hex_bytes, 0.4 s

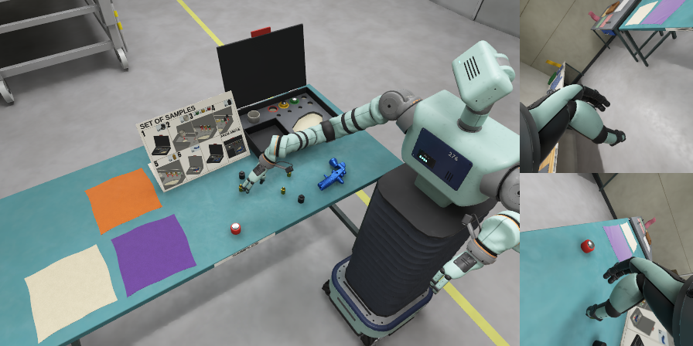R -25 1076 887, -12 98 17, -79 1 -61, 56, tips 13 5 105, 18 74 105, 3 74 105. L 467 876 407, 0 100 0, 85 0 52, 50, tips 13 -8 105, 18 -71 105, 4 -71 105. Base. Camera 1180, 0 75 66, 100 0 0

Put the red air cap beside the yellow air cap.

9FBBE182F7E98057CD4DF8008008008008008008008008007FB8007FF800800800614800800800800800800800800800800800800
